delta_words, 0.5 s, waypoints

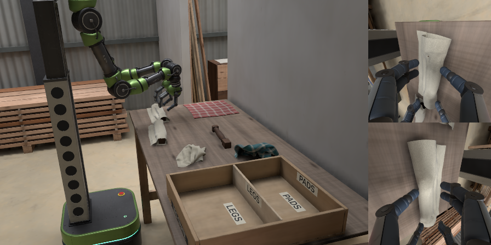R -144 618 1944, -54 84 -5, -80 -54 -27, 42, tips 0 -30 146, 12 29 147, -12 29 147. L -176 619 2066, -50 84 -22, 83 54 17, 42, tips 0 30 146, 12 -29 147, -12 -29 146. Base. Camera 685, -2 35 94, 100 4 0

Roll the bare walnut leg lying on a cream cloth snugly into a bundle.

R left 25 up 9 near 23 tipaway 3 cw 1 tipright 18 close 1t500500500i500500500m500500500 L left 30 up 9 near 10 tipaway 7 ccw 1 tipright 17 open 1t500500500i500500500m500499500 B500500500
